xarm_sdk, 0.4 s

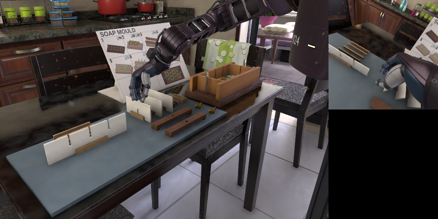R 461 -245 874, 15 29 -95, 78 -63 -7, 20, tips 13 23 104, 17 55 106, 3 56 105, -11 56 102, -23 58 92. Base. Camera 349 471 1166, 4 -91 -42, -100 -4 -1
arm.set_servo_cartesian([460.9, -245.1, 873.9, -175.9, -18.3, 49.8])
arm.set_gripper_position(213)
arm.move_thumb(12.9, 22.7, 104.4)
arm.move_index(17.3, 55.3, 105.8)
arm.move_middle(3.3, 55.6, 105.4)
arm.move_ring(-10.6, 56.4, 101.8)
arm.move_little(-23.4, 58.1, 92.0)
base.move(0.0, 0.0, 0.0)

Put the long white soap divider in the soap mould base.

arm.set_servo_cartesian([538.3, -175.3, 872.5, -178.3, -18.7, 52.5])
arm.set_gripper_position(212)
arm.move_thumb(12.8, 22.8, 104.4)
arm.move_index(17.3, 55.7, 105.8)
base.move(0.1, 0.1, 0.0)
